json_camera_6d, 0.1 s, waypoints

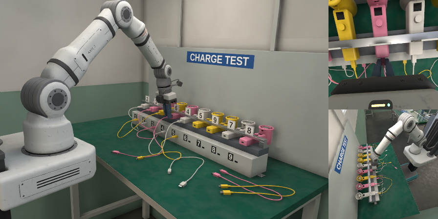R 19 29 1378, 12 94 33, 60 20 -78, 11. Base. Camera 472, 2 -97 -23
{"arm": {"position": [0.019, 0.029, 1.378], "rotation": [0.794, -0.287, 0.536, 0.597, 0.197, -0.778], "gripper": 0.011}, "base": [0.000, 0.000, 0.000]}

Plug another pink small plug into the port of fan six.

{"arm": {"position": [0.017, 0.029, 1.379], "rotation": [0.794, -0.286, 0.537, 0.597, 0.198, -0.777], "gripper": 0.026}, "base": [0.000, 0.000, 0.000]}
